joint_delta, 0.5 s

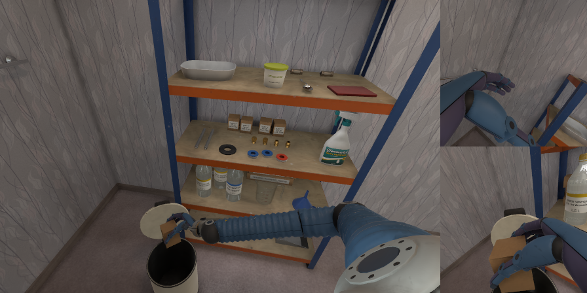R joints 26 52 -63 104 -21 -27 145, 654 -198 581, 36 74 -57, 90 -44 0, 64, tips 15 -4 143, 23 75 142, 6 76 142, -11 78 138. L joints 74 26 -25 103 60 -71 82, 773 53 1413, 15 -93 -34, -99 -12 -12, 116, tips 15 27 139, 23 -111 142, 6 -111 142, -11 -111 137. Torso joints 343. Camera 91 -54 1407, 67 -49 -56, -58 -82 3

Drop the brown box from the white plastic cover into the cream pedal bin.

R405400594356389604506485t500505501i499495499m500497499r500499500
